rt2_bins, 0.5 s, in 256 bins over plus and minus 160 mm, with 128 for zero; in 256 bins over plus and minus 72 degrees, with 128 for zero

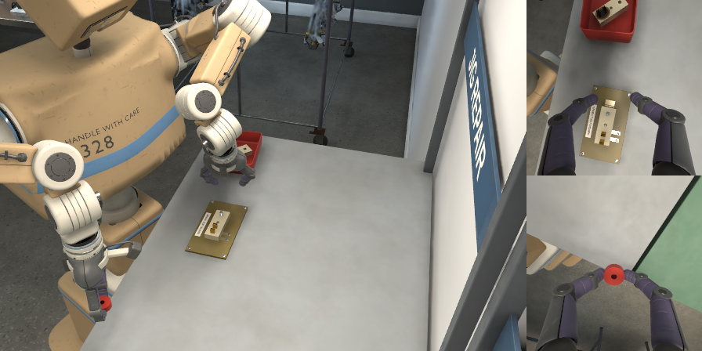R 357 -271 932, -1 -1 -100, 76 -65 0, 23, tips 0 -20 146, 0 19 145. L 291 138 915, -26 34 -90, 80 61 0, 47, tips 0 32 146, 0 -32 147. Base. Camera 939 -525 1699, -49 60 -64, 77 64 0

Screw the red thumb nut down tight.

0 128 128 128 128 128 128 239 128 128 128 128 128 128 128 128 128 128 128 128 159 128 128 128 128 128 128 131 129 157
